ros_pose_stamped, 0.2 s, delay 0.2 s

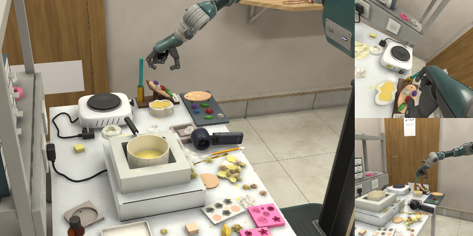R 556 -322 152, 4 2 -100, 94 -33 3, 30, tips 16 16 107, 16 79 111, 6 44 74, -10 40 66, -21 39 60. Base. Camera 896 1092 831, -23 -82 -52, -97 26 2
pose: {position: {x: 0.5556, y: -0.3215, z: 0.1517}, orientation: {x: 0.815, y: 0.578, z: 0.022, w: 0.000}}
gripper: {position: 0.0300}
thumb: {thumb_x: 0.0158, thumb_y: 0.0162, thumb_z: 0.1075}
index: {index_x: 0.0156, index_y: 0.0788, index_z: 0.1114}
middle: {middle_x: 0.0059, middle_y: 0.0437, middle_z: 0.0741}
ring: {ring_x: -0.0097, ring_y: 0.0399, ring_z: 0.0662}
little: {little_x: -0.0212, little_y: 0.0389, little_z: 0.0596}
base: {forward: 0.0000, left: 0.0000, turn_left: 0.000}

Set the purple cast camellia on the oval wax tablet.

pose: {position: {x: 0.4895, y: -0.2896, z: 0.0850}, orientation: {x: 0.834, y: 0.551, z: 0.007, w: -0.003}}
gripper: {position: 0.0235}
thumb: {thumb_x: 0.0160, thumb_y: 0.0226, thumb_z: 0.1056}
index: {index_x: 0.0163, index_y: 0.0743, index_z: 0.1065}
middle: {middle_x: 0.0059, middle_y: 0.0437, middle_z: 0.0740}
ring: {ring_x: -0.0097, ring_y: 0.0399, ring_z: 0.0652}
little: {little_x: -0.0212, little_y: 0.0389, little_z: 0.0586}
base: {forward: -0.0002, left: -0.0001, turn_left: 0.000}
